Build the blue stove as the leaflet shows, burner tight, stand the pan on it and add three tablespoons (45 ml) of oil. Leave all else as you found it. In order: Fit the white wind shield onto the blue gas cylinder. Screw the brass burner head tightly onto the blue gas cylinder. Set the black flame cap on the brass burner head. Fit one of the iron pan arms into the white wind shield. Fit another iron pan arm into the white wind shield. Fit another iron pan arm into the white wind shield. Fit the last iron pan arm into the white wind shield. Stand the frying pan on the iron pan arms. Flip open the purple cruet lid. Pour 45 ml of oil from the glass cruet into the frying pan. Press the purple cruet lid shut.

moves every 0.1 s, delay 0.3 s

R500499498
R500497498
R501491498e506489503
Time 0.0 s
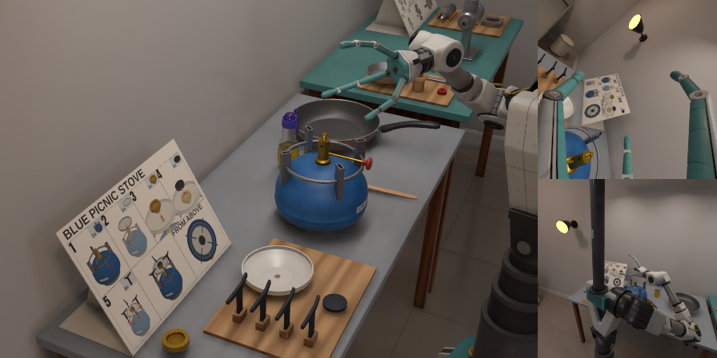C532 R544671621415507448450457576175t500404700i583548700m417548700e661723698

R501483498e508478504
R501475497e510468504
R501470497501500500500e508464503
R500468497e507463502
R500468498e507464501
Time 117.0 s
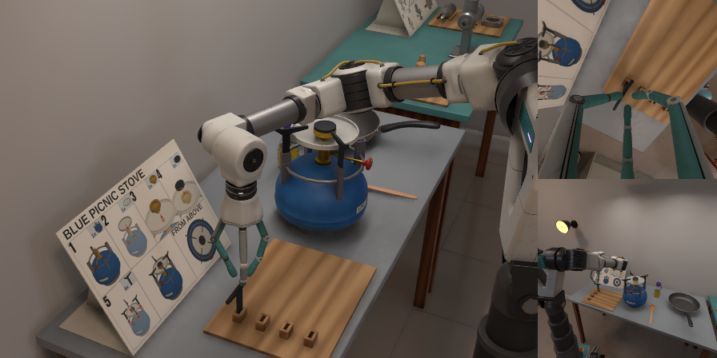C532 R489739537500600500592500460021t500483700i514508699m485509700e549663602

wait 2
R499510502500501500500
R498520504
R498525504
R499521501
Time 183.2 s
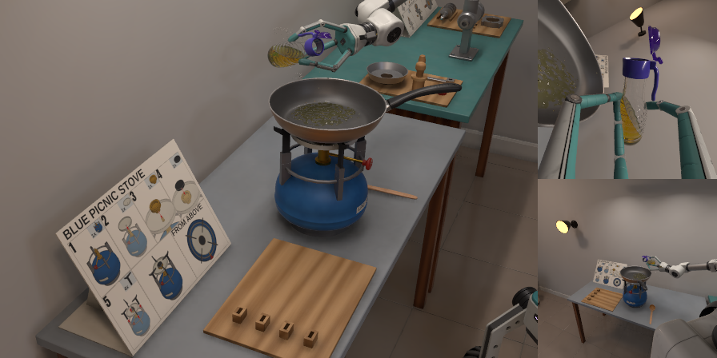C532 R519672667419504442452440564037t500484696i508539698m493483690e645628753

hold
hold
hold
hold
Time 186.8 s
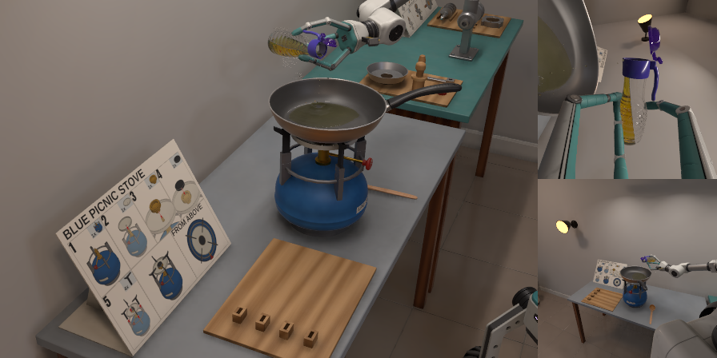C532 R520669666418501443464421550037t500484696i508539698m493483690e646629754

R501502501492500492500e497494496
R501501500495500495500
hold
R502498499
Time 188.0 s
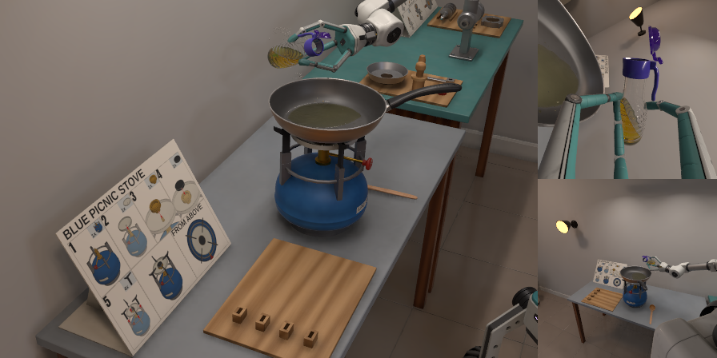C532 R519672667419504442452440564037t500484696i508539698m492483690e645628753

hold
R503496506497502498500
R503495515494504495500
R503496526489508491500
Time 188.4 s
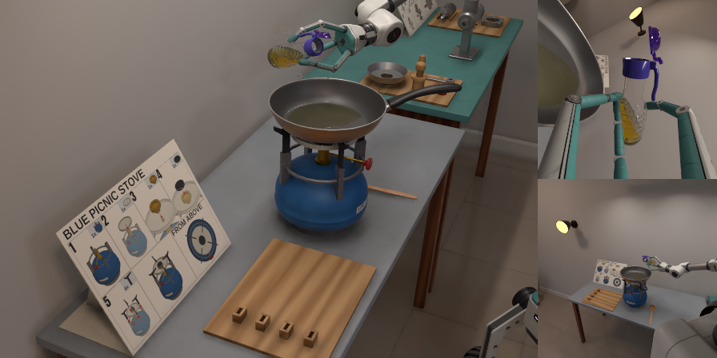C532 R519672667419504442452440564037t500484696i508539698m492483690e645628753

R503498533485510489500
R502505536483512488500
R502510534482512488500
R501516530482513489500e507510507
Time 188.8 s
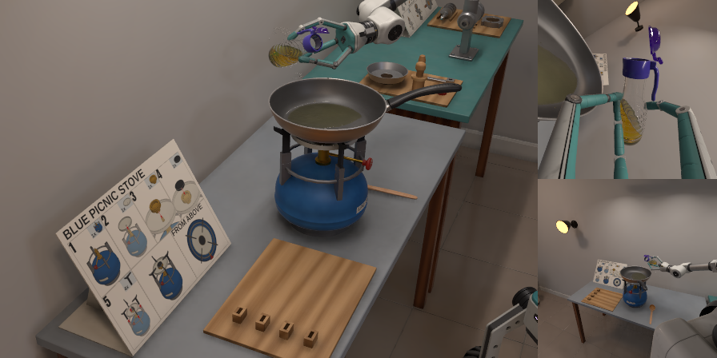C532 R519672672416505445451447569037t500484696i508539698m492483690e647628756

R502521526481514490500
R501526521481514491500
R501530518481515492500
R500533513481515493500
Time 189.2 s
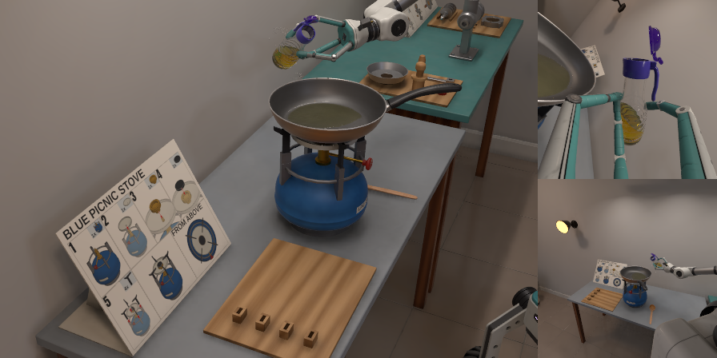C532 R518675685410508456456470585037t500484696i507539698m492483690e652632761

R501535509481515494500
R500538506481516494500
R500540504481517495500
R500542502482518496500e484526475
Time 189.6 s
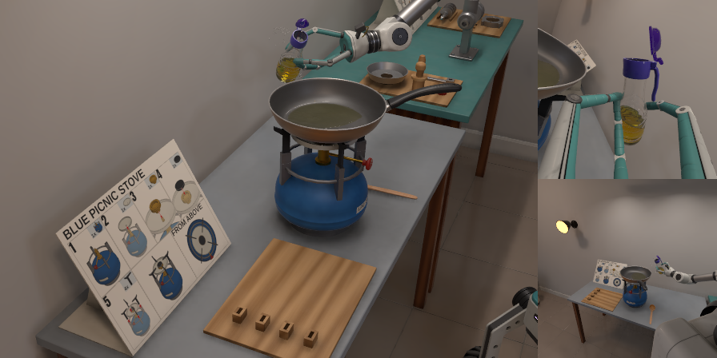C532 R517686693405509470470495595037t500484696i507539698m492483690e651637760

R500545500483519498500e483530470
R500549499484519499500t500527490i472447481m526507492e482535464
R500553497485520500500e484542458
R500555495487521501500e485545451
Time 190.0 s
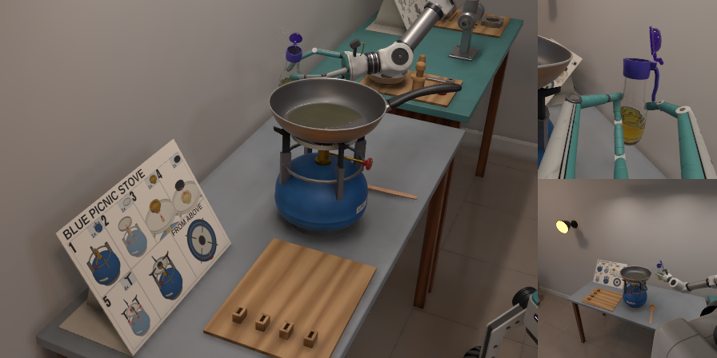C532 R516700696402511487489519598037t500484696i507539698m492483690e647645754

R500558493490521501500
R499558493493519501500
R500557494495517501500
R501549496498512500500i474445482
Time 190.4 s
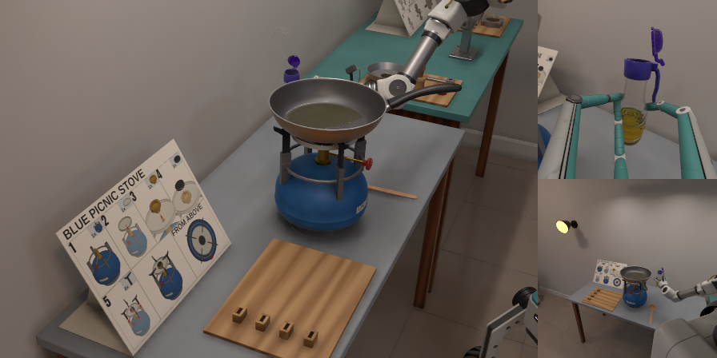C532 R516719697401511508511537592037t500485696i506540697m492483690e642658741

R502539497
R501526499500502500500
R501516499i475444482
R501507499
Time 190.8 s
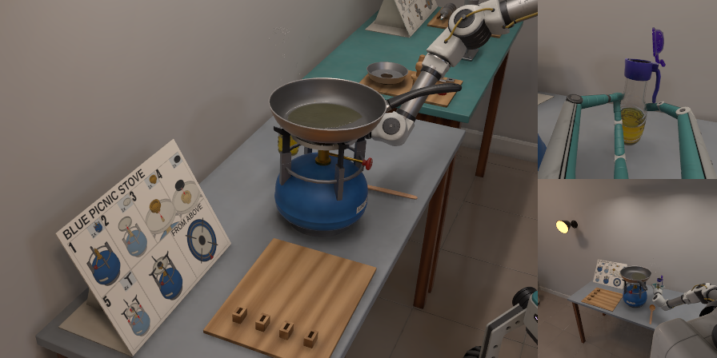C532 R515739696404512527529544585037t500485696i505541697m492483690e640674721

hold
Ri475443482
hold
hold
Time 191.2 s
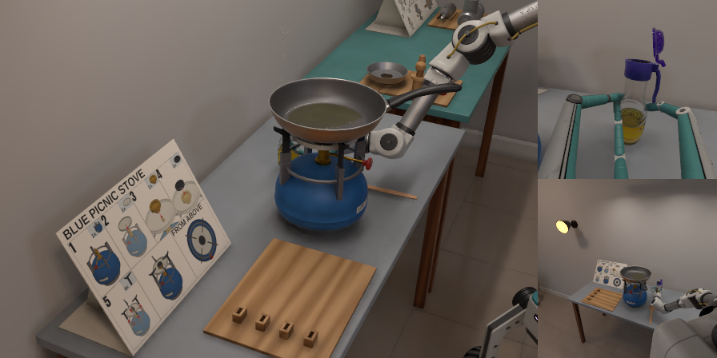C532 R515747696405512529531544584037t500485696i505541697m492483690e642680714

Ri476442482
R502497500
R501497500
R501497501
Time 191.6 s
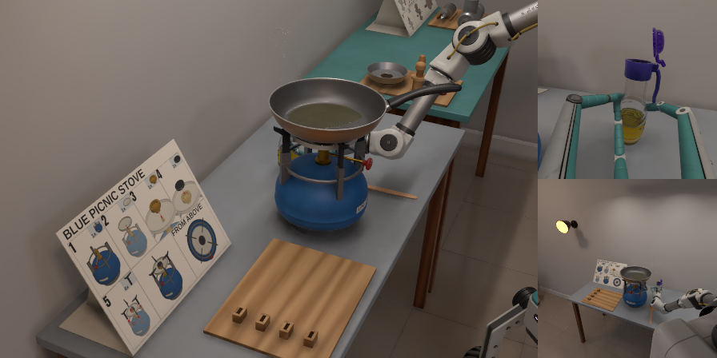C532 R515748696405512529531544584037t500485696i505541697m492483690e642681714

R501497500
Ri477441481
hold
hold
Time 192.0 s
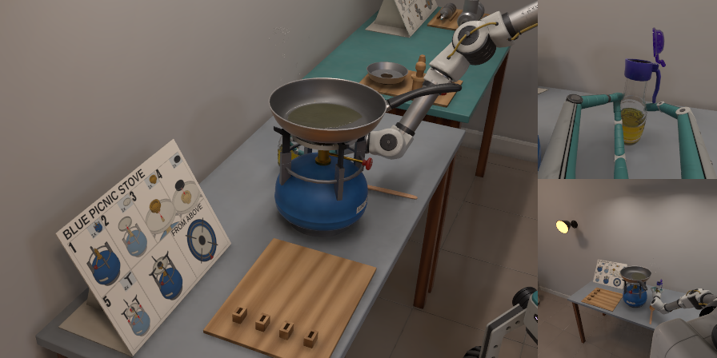C532 R515748697405512529531544584037t500485696i505541697m492483690e642681714

Rt500523492i481442485m523508495
R501498499501500499500t500521493i483443486m520510496
R501499499t500520493i485444487m519511497
R501500498501500499500t500519494i487444488m518511498
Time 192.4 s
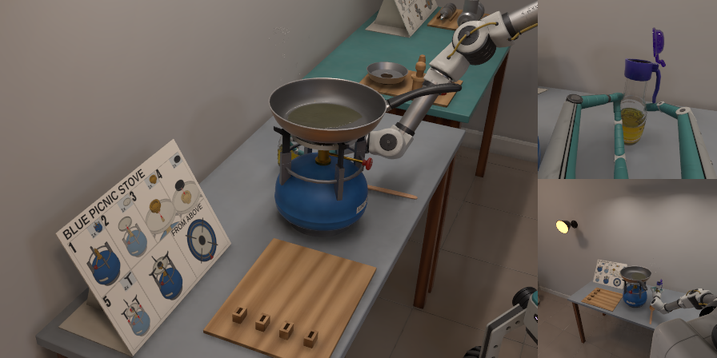C532 R515748697405512529531544584037t500485696i505541697m492483690e642681714

R501500498501499499500t500518494i488445489m517512498
R501500499502499499500t500517494m516512498
R501499500i489445489m516512498
R501500499502500499500
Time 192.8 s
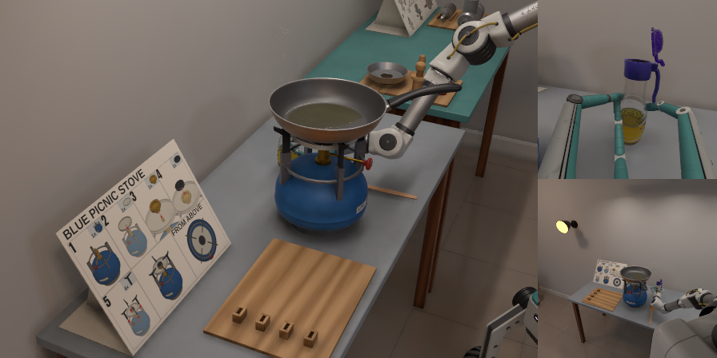C532 R515748696405513529531543585037t500485697i506541697m492483691e642681714

Ri489445490m515513499
R501499498501499499500i490445490
hold
hold
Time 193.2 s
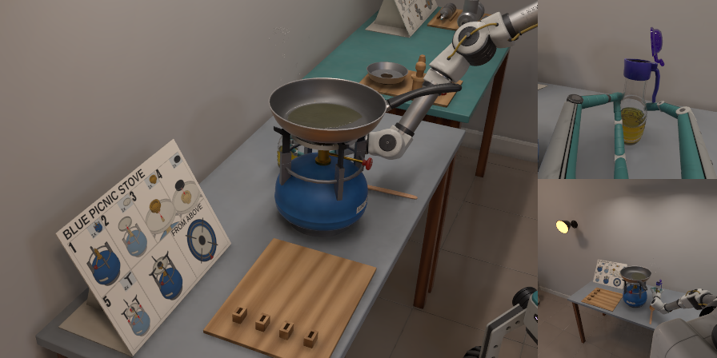C532 R514749696405513528531541586037t500485697i506541697m492483691e642681713

hold
R502497500t499515495i492446491m513514500
R502498500t499513496i495447492m510517501
Rt499511497i497448494m508518502
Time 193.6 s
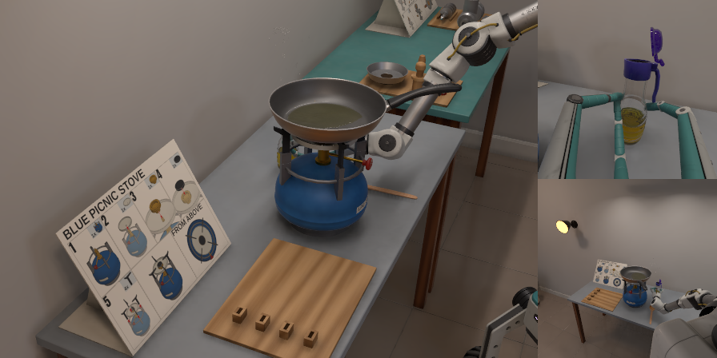C532 R514750696405514527531540586037t500485697i506541698m492483691e642681713

R502499500499500501500i498450495m507519503
R502499500t499509497i498451495
Ri498452494m506519503
R502498501499500500500t499508497i496454494m505519503
